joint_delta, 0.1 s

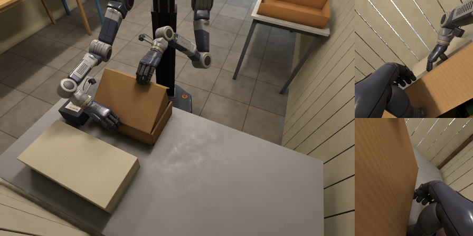R joints 21 63 -16 29 65 -82 -83, 669 -219 872, 11 24 -97, 40 88 26, 59, tips 15 10 125, 21 84 125, 4 84 125, -12 84 121, -27 87 110. L joints 2 36 -50 110 -5 -75 34, 503 -73 998, 45 -19 -87, -80 34 -49, 62, tips 15 -8 125, 21 -85 125, 4 -85 125, -13 -86 121, -28 -88 109. Torso joints 552. Base. Camera 1189 62 1642, -59 3 -81, 0 100 4

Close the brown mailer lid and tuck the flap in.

R500501500499500500499501t499501500i500500500m500500500r500500500 L502492497490494516501501t499500499i500500500m500500500r500500500l500500500 B500500500
